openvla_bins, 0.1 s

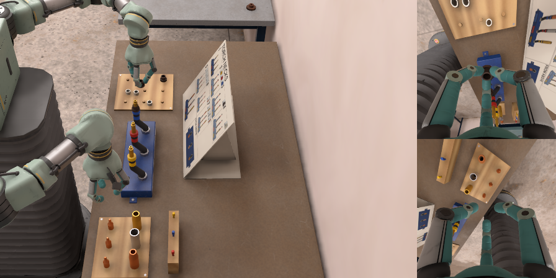R -270 137 1406, -4 69 72, -100 0 -5, 34, tips 0 -26 147, 22 13 146, -22 13 146. L -235 -201 1834, -5 74 67, 93 -20 30, 14, tips 0 16 145, 12 -7 146, -14 -8 146. Base. Camera 1375, 3 -69 -72

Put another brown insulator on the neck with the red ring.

128 128 128 128 128 128 62 128 128 128 128 128 128 128 128 128 128 138 112 126 132 133 0 128 128 128 128 128 128 128 128 128 128 128 128
